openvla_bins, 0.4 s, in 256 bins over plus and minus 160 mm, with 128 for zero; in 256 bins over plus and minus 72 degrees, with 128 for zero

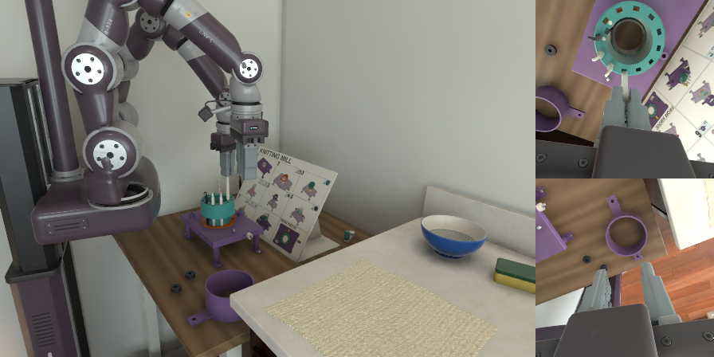R -48 -17 819, -2 95 32, 37 30 -88, 36. L -124 -22 1105, -5 93 35, 63 -24 74, 7. Base. Camera 599, 1 -95 -32

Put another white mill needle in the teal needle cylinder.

128 128 128 128 128 128 99 127 147 134 127 128 128 0 128 128 128
